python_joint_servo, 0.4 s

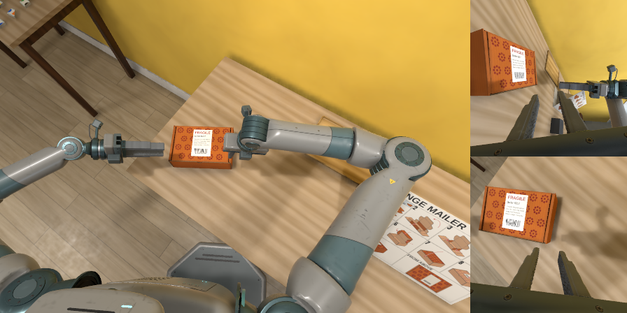R joints 88 42 -92 124 80 -75 82, 525 -114 186, 13 21 -97, 5 -98 -21, 39. L joints 54 67 -71 120 132 -30 23, 516 147 222, 18 -92 -34, 7 -33 94, 40. Torso joints 750. Base. Camera 182 -162 1042, 37 6 -93, 7 -100 -4
right.servo_j([1.539, 0.725, -1.611, 2.173, 1.400, -1.305, 1.434])
right.gripper.move(0.039)
left.servo_j([0.938, 1.178, -1.241, 2.089, 2.297, -0.529, 0.397])
left.gripper.move(0.040)
torso.move(0.750)
base.move(0.000, 0.000, 0.000)

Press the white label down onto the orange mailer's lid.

right.servo_j([1.540, 0.728, -1.611, 2.177, 1.402, -1.307, 1.434])
left.servo_j([0.940, 1.179, -1.242, 2.095, 2.294, -0.525, 0.402])
